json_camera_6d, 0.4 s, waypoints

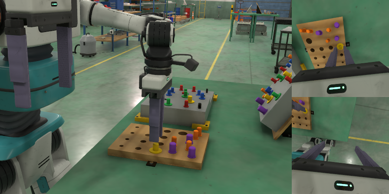R -181 -13 608, -3 96 29, -27 27 -92, 128. L 26 98 872, -3 96 29, -27 27 -92, 26. Base. Camera 413, 3 -96 -29
{"right": {"position": [-0.181, -0.013, 0.608], "rotation": [0.961, 0.106, -0.254, -0.274, 0.270, -0.923], "gripper": 0.128}, "left": {"position": [0.026, 0.098, 0.872], "rotation": [0.961, 0.104, -0.255, -0.274, 0.272, -0.922], "gripper": 0.026}, "base": [0.000, 0.000, 0.000]}

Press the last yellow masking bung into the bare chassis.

{"right": {"position": [-0.181, -0.013, 0.608], "rotation": [0.961, 0.106, -0.254, -0.274, 0.270, -0.923], "gripper": 0.128}, "left": {"position": [0.026, 0.119, 0.878], "rotation": [0.961, 0.104, -0.255, -0.274, 0.271, -0.923], "gripper": 0.026}, "base": [0.000, 0.000, 0.000]}
